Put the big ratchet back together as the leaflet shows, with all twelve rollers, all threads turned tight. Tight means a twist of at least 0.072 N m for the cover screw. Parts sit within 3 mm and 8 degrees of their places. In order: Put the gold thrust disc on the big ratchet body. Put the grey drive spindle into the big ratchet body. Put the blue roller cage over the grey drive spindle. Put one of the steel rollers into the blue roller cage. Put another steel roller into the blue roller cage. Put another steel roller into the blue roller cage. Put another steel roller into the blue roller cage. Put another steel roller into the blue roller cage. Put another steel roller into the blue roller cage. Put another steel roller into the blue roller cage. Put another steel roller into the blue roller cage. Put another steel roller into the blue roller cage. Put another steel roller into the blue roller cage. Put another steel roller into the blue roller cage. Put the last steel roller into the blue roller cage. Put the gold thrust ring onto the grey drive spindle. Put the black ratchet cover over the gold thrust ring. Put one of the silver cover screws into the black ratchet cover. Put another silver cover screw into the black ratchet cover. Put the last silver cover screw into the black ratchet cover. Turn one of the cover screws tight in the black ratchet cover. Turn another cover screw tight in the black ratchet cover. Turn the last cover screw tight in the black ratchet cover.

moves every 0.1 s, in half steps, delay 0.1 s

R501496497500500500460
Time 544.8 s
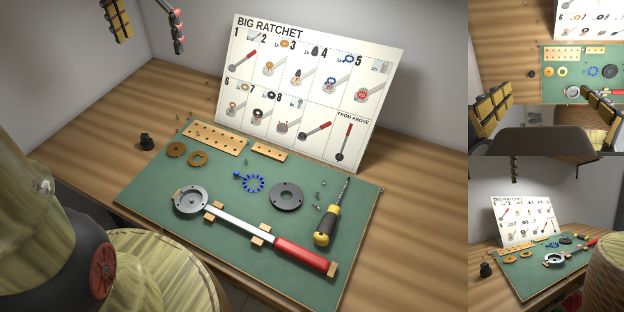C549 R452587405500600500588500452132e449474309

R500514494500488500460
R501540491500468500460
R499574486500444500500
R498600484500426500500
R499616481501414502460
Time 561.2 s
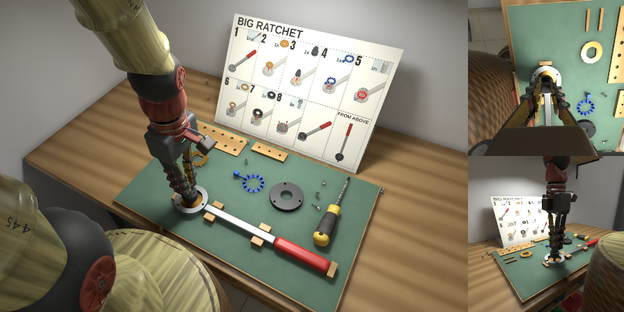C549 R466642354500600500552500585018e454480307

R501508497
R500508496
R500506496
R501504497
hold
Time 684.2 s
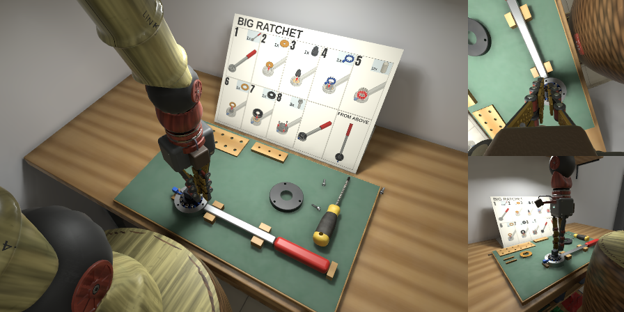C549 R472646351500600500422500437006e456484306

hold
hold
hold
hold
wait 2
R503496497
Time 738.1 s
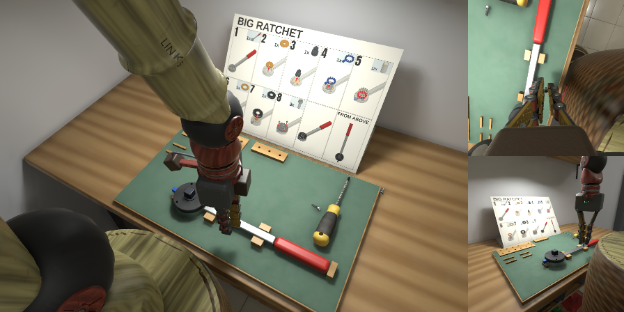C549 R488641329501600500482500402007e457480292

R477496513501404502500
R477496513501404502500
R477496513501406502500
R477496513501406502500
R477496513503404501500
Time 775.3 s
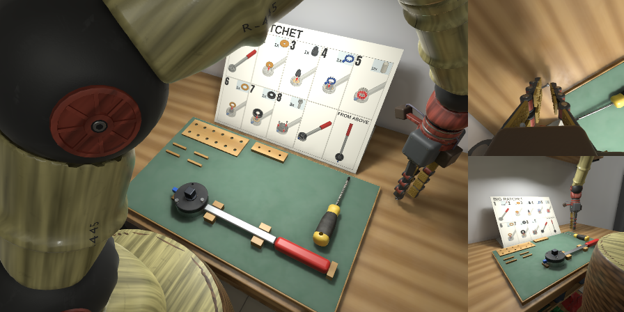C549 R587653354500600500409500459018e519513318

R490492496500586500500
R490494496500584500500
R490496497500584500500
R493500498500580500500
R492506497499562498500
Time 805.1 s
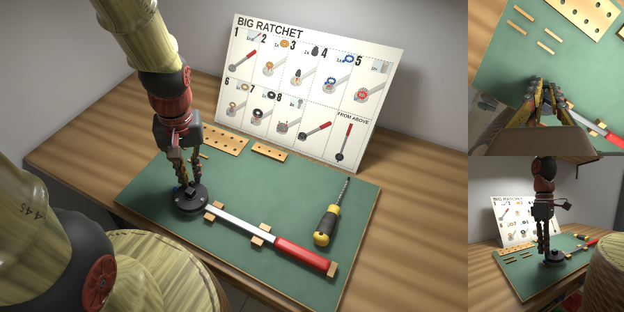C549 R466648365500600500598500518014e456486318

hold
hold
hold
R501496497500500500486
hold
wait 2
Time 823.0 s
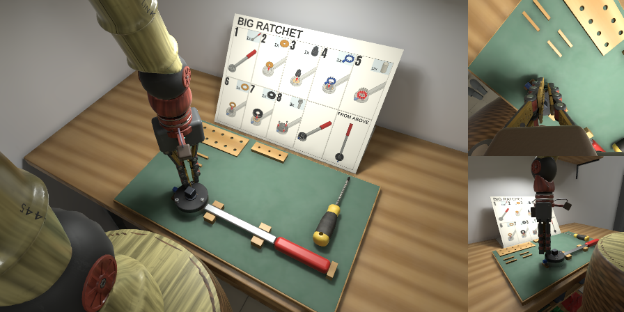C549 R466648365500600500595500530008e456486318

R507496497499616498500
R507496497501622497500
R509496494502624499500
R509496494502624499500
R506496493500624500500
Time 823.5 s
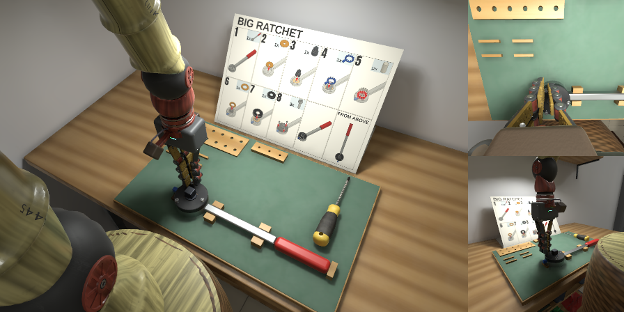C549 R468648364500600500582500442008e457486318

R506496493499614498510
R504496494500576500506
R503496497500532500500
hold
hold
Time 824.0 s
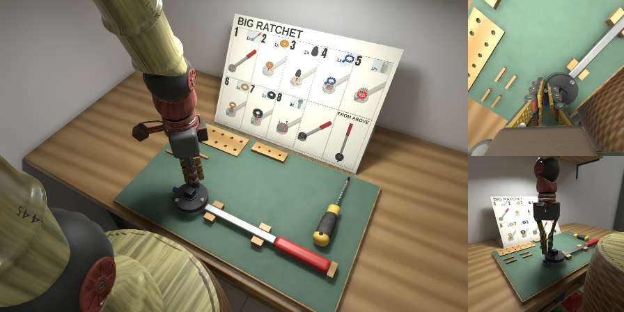C549 R468648363500600500519500402008e457486317

R501496497
R499496496500492500500
R497496499500452500500
R497498503500408500500
R497498503500382500500
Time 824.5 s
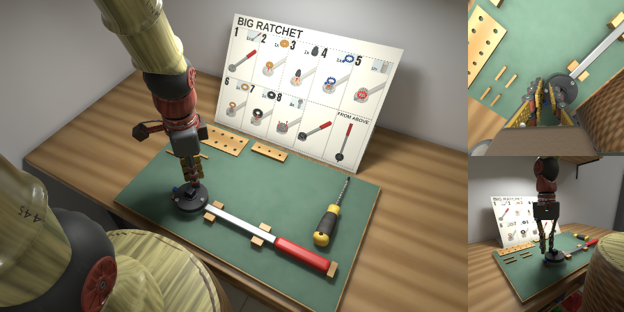C549 R468648364500600500530500405014e457486317

R497498503501378502500
R494498500501378502500
R493498498501378502500
R493498498500376500500
R495498498500384500500
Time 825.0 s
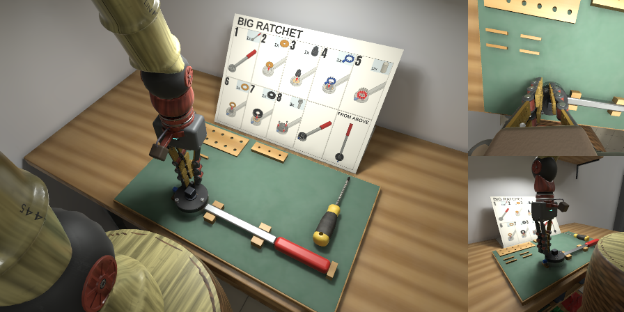C549 R467648365500600500597500477014e456486318

R497498497500424500500
R499498496500468500500
hold
hold
R501498497500502500486
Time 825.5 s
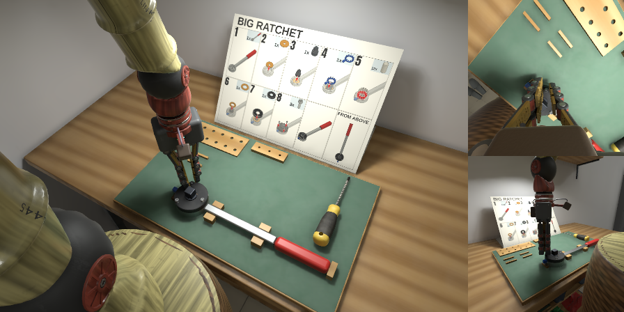C549 R466648365500600500595500532014e456486318

hold
hold
hold
hold
hold
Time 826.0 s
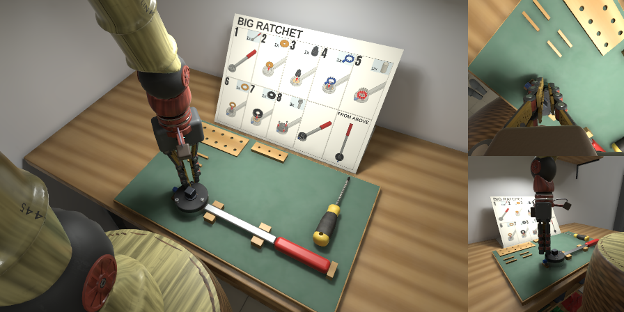C549 R466648365500600500595500531009e456486318

hold
hold
hold
hold
R501496497500506500500
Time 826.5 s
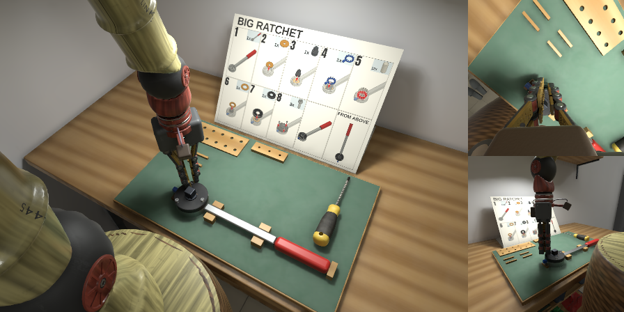C549 R466648365500600500595500531008e456486318

R503496497500546500500
R506496498502590499500
R507496497502618499500
R509496494502622499500
R509496494500622500500
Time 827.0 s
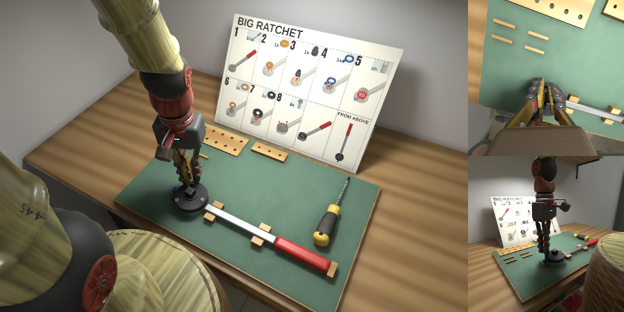C549 R467648365500600500596500471007e456486318

R508496493500622500500
R505496491499624498500
R505496491499616498510
R504496494499576498507
R503496497500532500500
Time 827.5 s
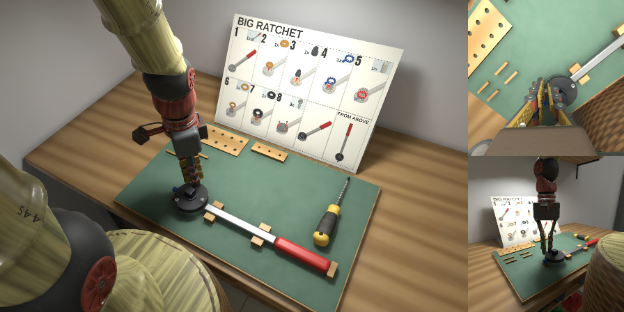C549 R468648363500600500525500403007e457486317

R501496497
hold
hold
R502496499500490500500
R500498500500452500500
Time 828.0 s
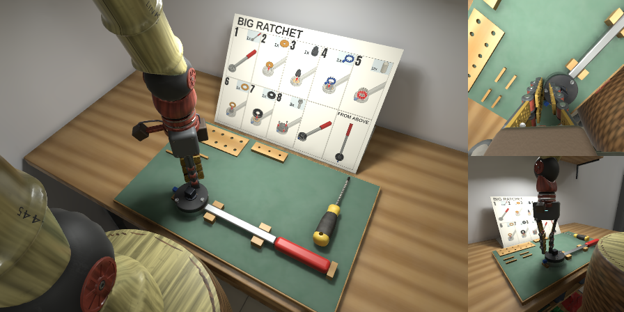C549 R468648363500600500519500402014e457486317

R496498501500410500500
R494498502500384500500
R495498504501376502500
R496498501501376502500
R495498498501378502500
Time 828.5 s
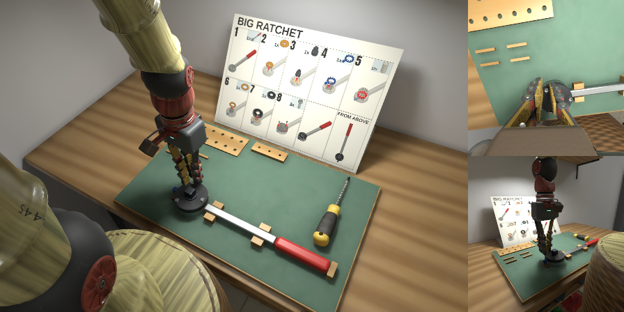C549 R467648365500600500586500448015e456486318

R492498497500378500500
R492498497500384500486
R495498498500424500500
R499498498501468502500
R501498497
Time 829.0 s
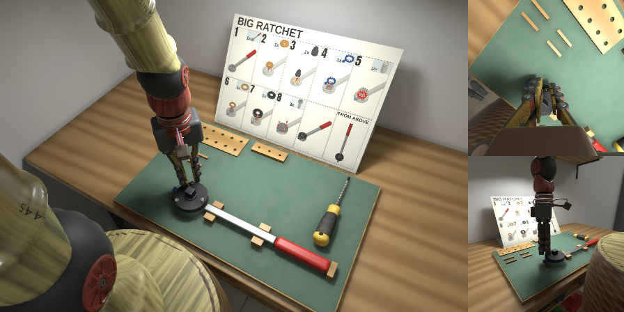C549 R466648365500600500595500531014e456486318

hold
hold
hold
hold
hold
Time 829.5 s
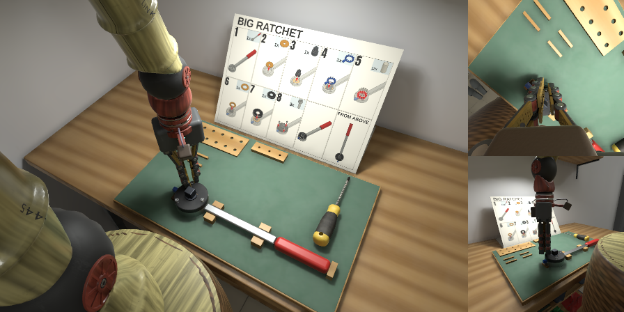C549 R466648365500600500595500532008e456486318

hold
R501498497500508500500
R504498499500548500500
R506498498500592500500
R507496497499616498500
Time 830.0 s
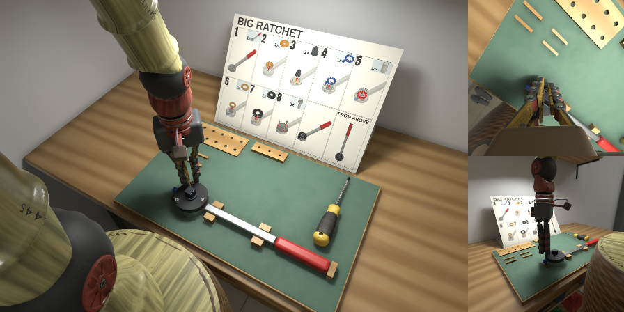C549 R466648365500600500599500512008e456486318

R507496497499622498500
R509496494501622497500
R508496493501624497500
R505496491501622497500
R505496491500614500510
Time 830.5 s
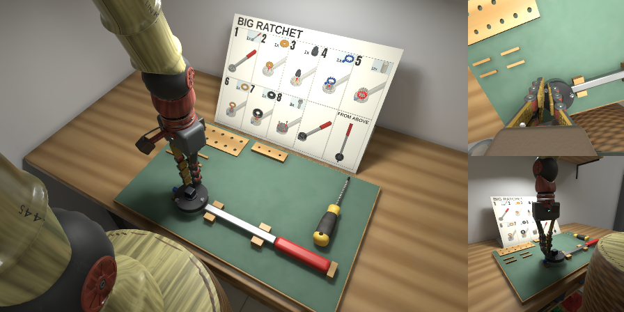C549 R468648364500600500559500419008e457486318

R504496494500576500506
hold
hold
R501498497500500500500
hold
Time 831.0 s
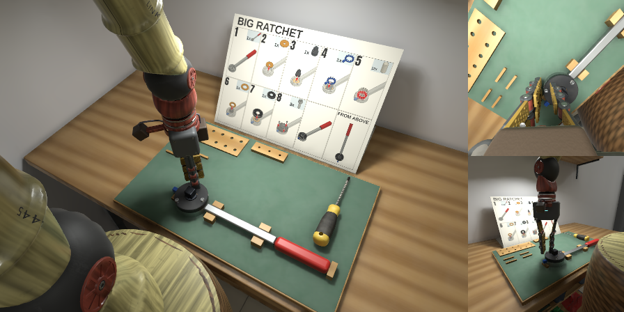C549 R469648363500600500519500402018e457486317

R499498498500492500500
R497498499500452500500
R496498501500408500500
R497498503500382500500
R497498503501378502500
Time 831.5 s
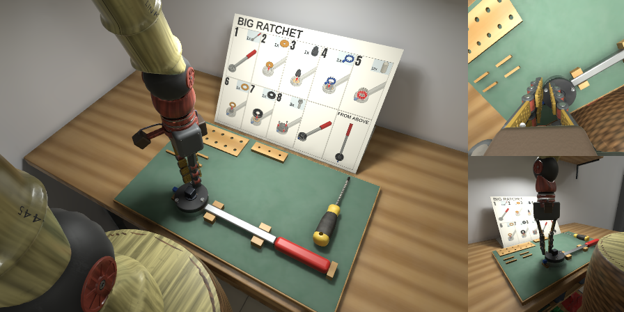C549 R468648364500600500557500418014e457486317

R494498502501378502500
R493498498501378502500
R493498498500376500500
R495498498500384500486
R497498497500424500500
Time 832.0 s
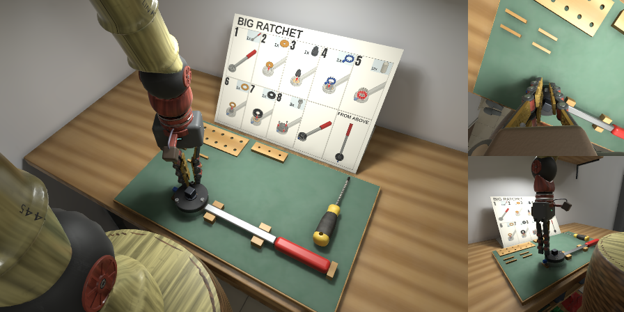C549 R466648365500600500600500509014e456486318

hold
hold
hold
hold
hold
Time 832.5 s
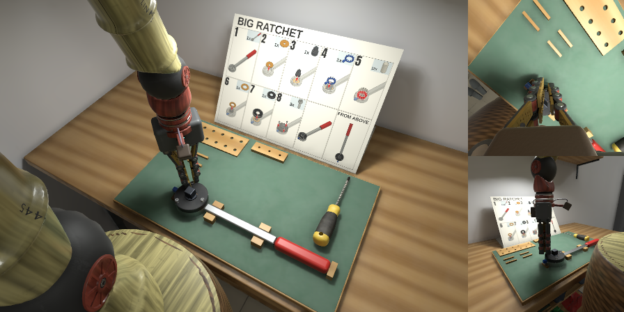C549 R466648365500600500595500531008e456486318

hold
R501498497500506500500
R504498499500546500500
R506498498500590500500
R507498497502618499500
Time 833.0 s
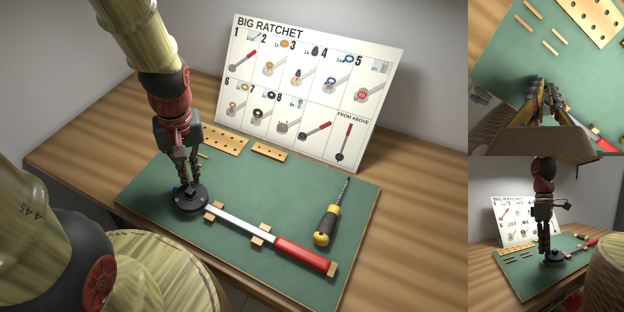C549 R466648365500600500599500512008e456486318

R507498497502622499500
R509498494500622500500
R508496493500622500500
R506496493499624498500
R505496491499616498510
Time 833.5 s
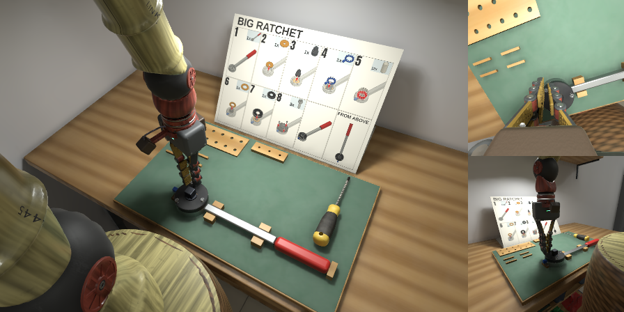C549 R468648364499600500560500420008e457486318

R504496494499576498506
hold
hold
R501496497500500500500
R501498497
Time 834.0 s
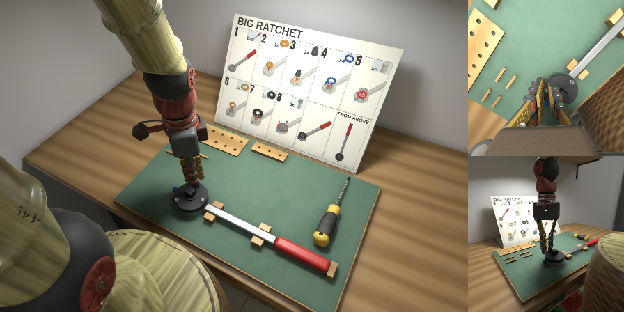C549 R468648363500600500519500402013e457486317

R499498498500492500500
R498498501502452499500
R497498503500408500500
R497498503501382502500
R496498501501378502500
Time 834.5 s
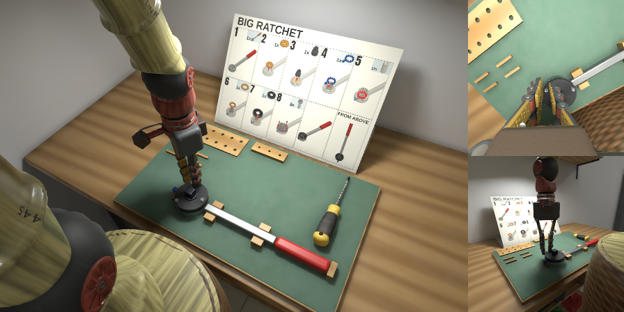C549 R468648364500600500557499418014e457486317

R496498500501378502500
R493498498500376500500
R494500500500376500500
R493500498500386500500
R496500495500426500500
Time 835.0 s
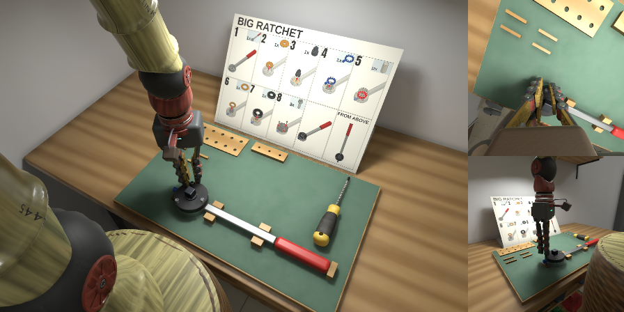C549 R466648365500600500600500509014e456486318

R498500494500468500500
hold
hold
R502500495500502500486
hold
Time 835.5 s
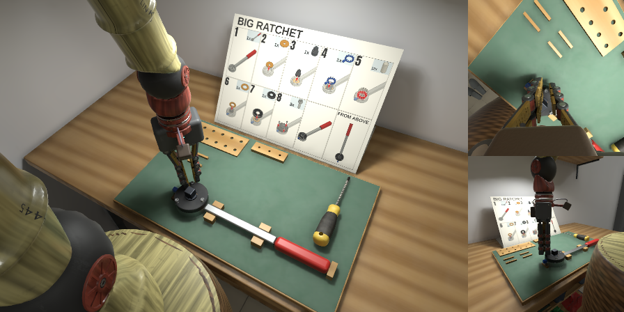C549 R466648365500600500595500532014e456486318

hold
hold
R500500496500500500500
hold
hold
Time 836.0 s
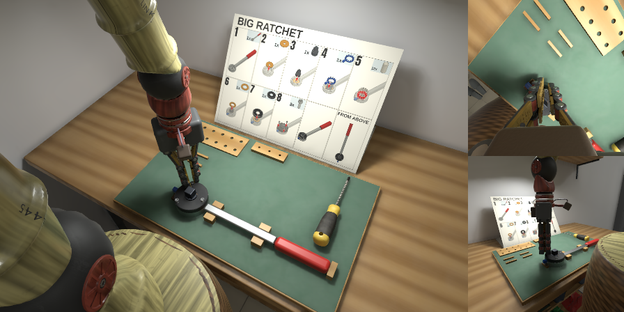C549 R466648365500600500595500532008e456486318

hold
hold
hold
R501498497500510500500
R504498499500548500500
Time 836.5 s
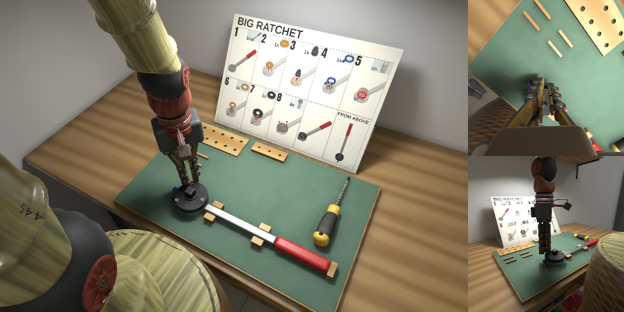C549 R466648365500600500595500532007e456486318

R506498498500592500500
R507498497500618500500
R509498494500622500500
R509498494500622500500
R508498493500624500500
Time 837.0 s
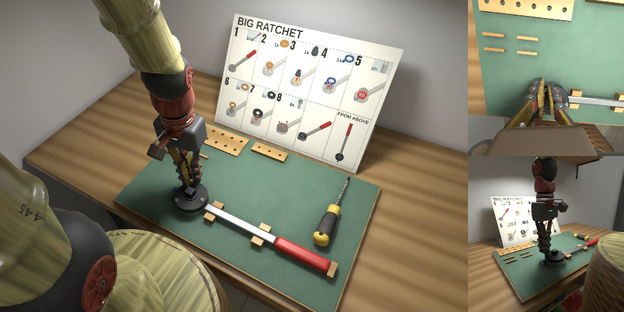C549 R467648364500600500588500452007e456487318

R507498491500624500500
R505498491500616500510
R504498494500576500507
hold
hold
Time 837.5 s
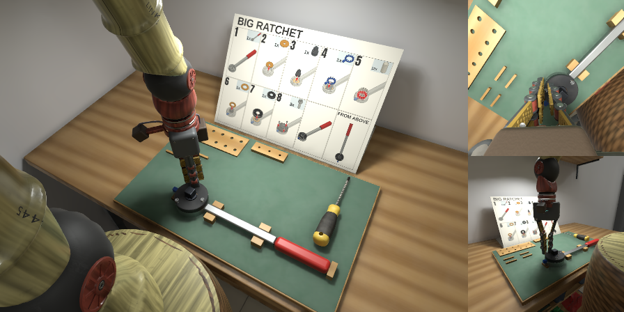C549 R468648363500600500519500402007e457486317

hold
R501498497
R501498497500492500500
R500500500500452500500
R499500503500408500500
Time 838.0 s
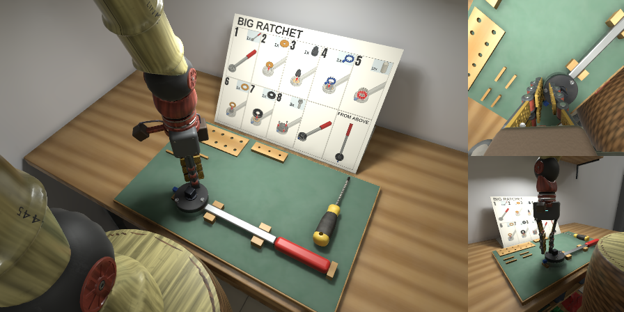C549 R468648363500600500523500403014e457486317

R495500504502382499500
R495500504500376500500
R494500502501376502500
R493500498501376502500
R494500496501378502500
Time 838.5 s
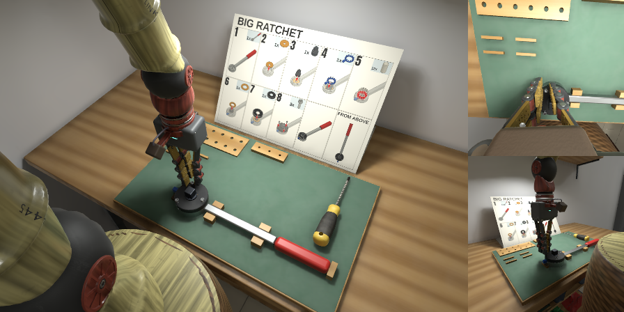C549 R467648365500600500594500467014e456486318

R494500496500384500486
R496500500500424500500
hold
hold
hold
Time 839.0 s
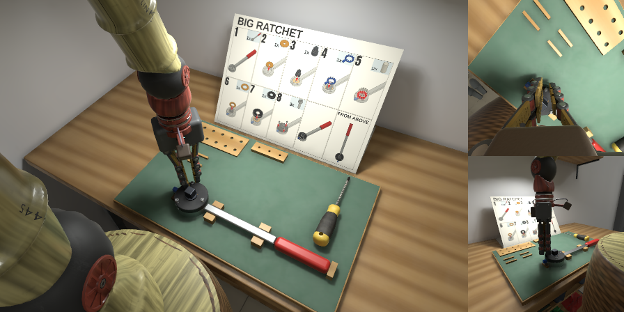C549 R466648364500600499595500532012e456486318

hold
hold
R501498497500500500500
hold
hold
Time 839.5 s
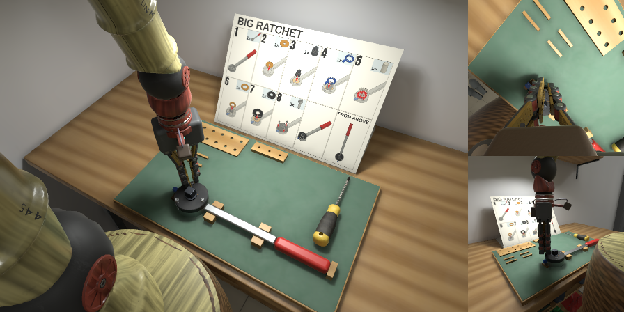C549 R466648365500600500595500532007e456486318

R501498497502508499500
R503498497502548499500
R506498498500590500500
R507498497500616500500
R509498496500622500500
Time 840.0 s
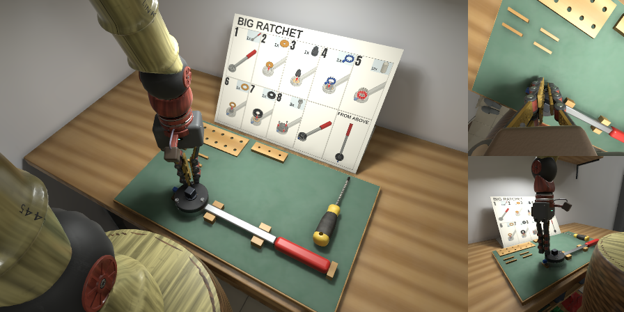C549 R467648365500600500600500492007e456487318

R509498494500624500500
R508498493500624500500
R507498491500624500500
R505498491500616500510
R504498494499576498507
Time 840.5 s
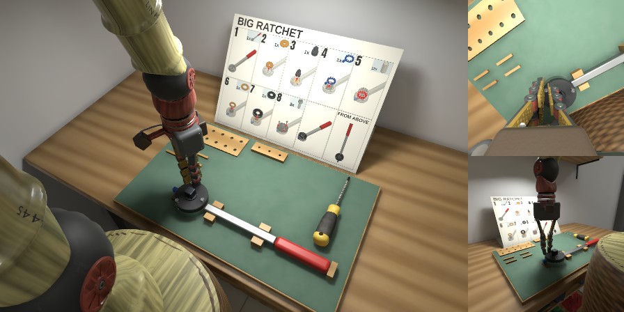C549 R468648364500600500541500409007e457486317

hold
R503498497500504500500
hold
hold
R499500498500492500500
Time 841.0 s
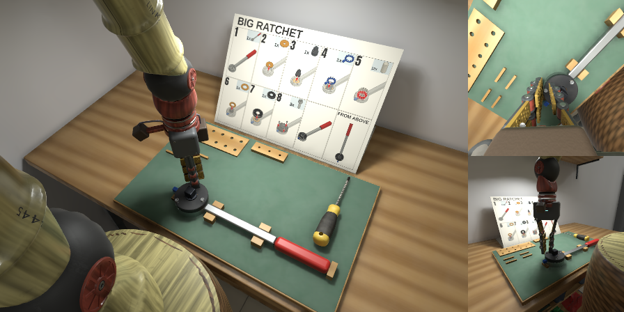C549 R469648363500600500519500402014e457486317

R498500501500452500500
R497500503500408500500
R497500503500382500500
R495500504501376502500
R494500500501376502500
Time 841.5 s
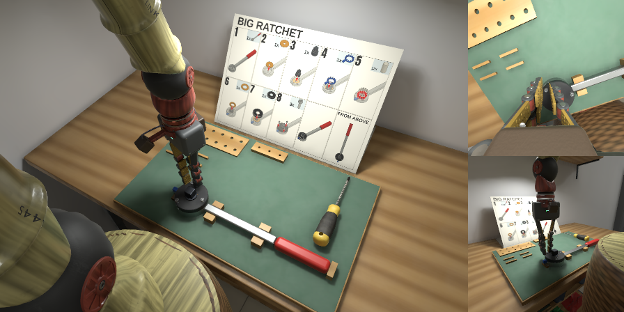C549 R468648364500600500572499431014e457486318

R493500498501376502500
R493500498501376502500
R493500498500384500486
R497500497502424499500
hold
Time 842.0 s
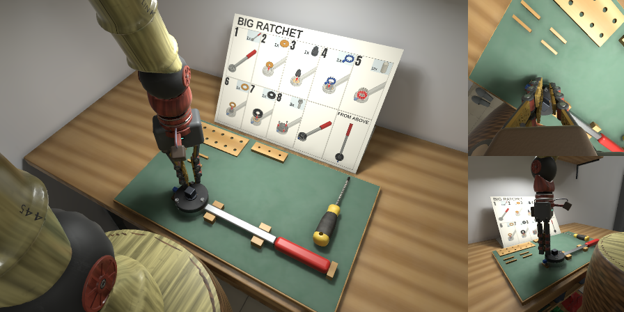C549 R466648365501600500597500526014e456486318

R500500496501494502500
hold
hold
hold
hold
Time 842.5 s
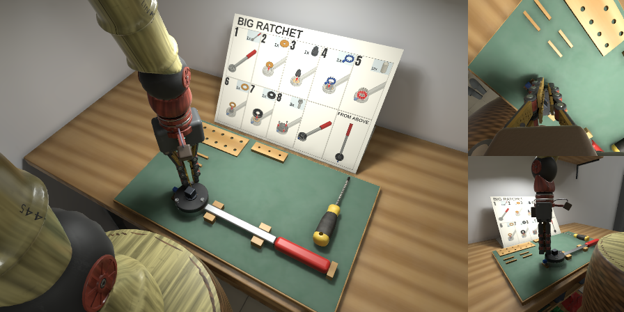C549 R466648365500600500595500533008e456486318

hold
hold
R501500497500510500500
R503500497500548500500
R506498498500592500500
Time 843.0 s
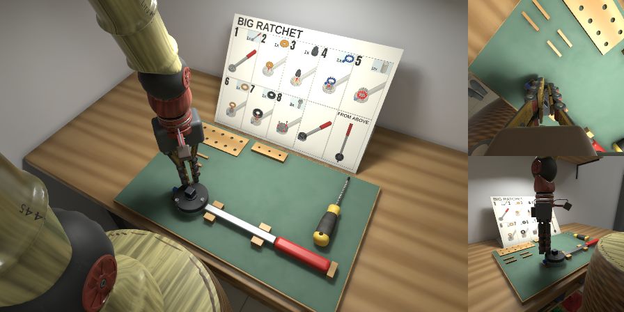C549 R466648365500600500596500528007e456486318

R507498497500618500500
R509498496499624498500
R509498494499624498500
R508498493500624500500
R507498491500622500500
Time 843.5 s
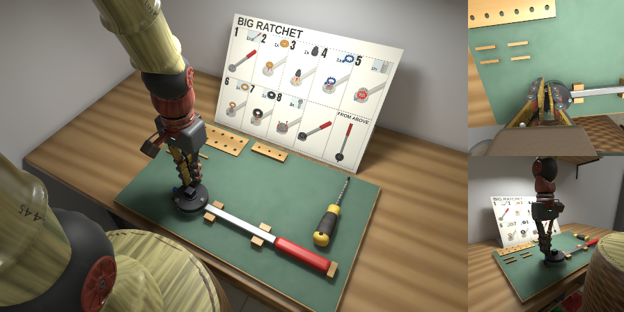C549 R468648364500600500575500434007e457486318

R505498491500614500510
R504498494500576500507
hold
R503498497500506500500
hold
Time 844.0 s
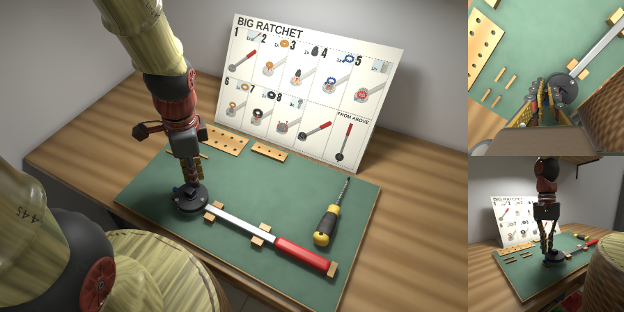C549 R468648363500600500519500402010e457486317

hold
R499500498500490500500
R498500501500452500500
R499500503500408500500
R498500505500382500500
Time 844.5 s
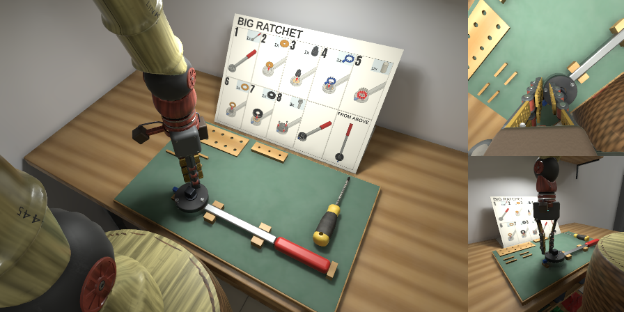C549 R468648363500600499537500407014e457486317

R495500504501374502500
R494500502501374502500
R492500497501376502500
R493500498503378501500
R492500497501386502500
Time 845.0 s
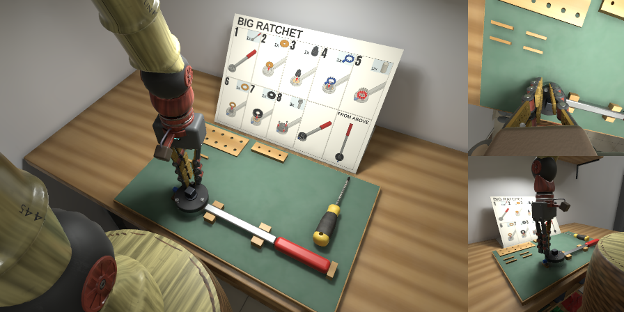C549 R467648364500600499599500488014e456486318

R495500498500424500500
R499500498500468500500
hold
hold
R501500497503500501493
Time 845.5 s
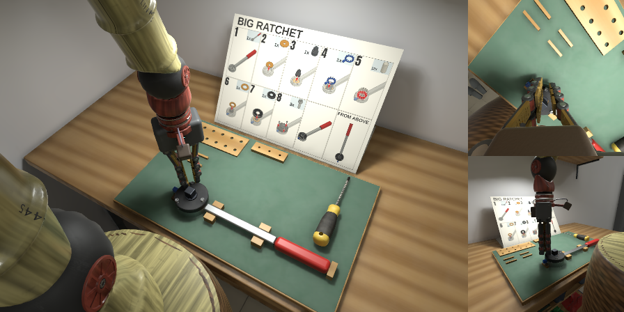C549 R466648364500600499595500532014e456486318

R501500497502500499493
R499500498500502500486
hold
hold
R501500497
